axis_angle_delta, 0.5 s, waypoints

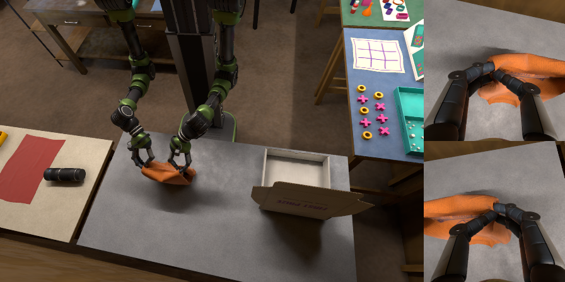R 599 -100 985, 64 5 -76, -1 -100 -7, 0, tips 0 -4 141, 12 7 144, -12 7 145. L 599 64 986, 65 -6 -76, -1 -100 7, 0, tips 0 5 141, 12 -7 144, -12 -8 144. Base. Camera 941 346 1943, -45 -15 -88, -15 98 -9

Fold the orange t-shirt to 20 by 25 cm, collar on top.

right position: 5.5 0.0 -4.1; rotation: 0.01 1.00 0.06 5.5; thumb: 0.0 1.8 -1.1; index: 0.0 -1.6 -0.8; middle: 0.0 -1.7 -0.9
left position: 5.6 0.0 -4.1; rotation: 0.03 1.00 -0.08 5.6; thumb: 0.0 -1.8 -1.0; index: 0.0 1.6 -0.8; middle: 0.0 1.6 -0.7
base: 0.0 0.0 0.0
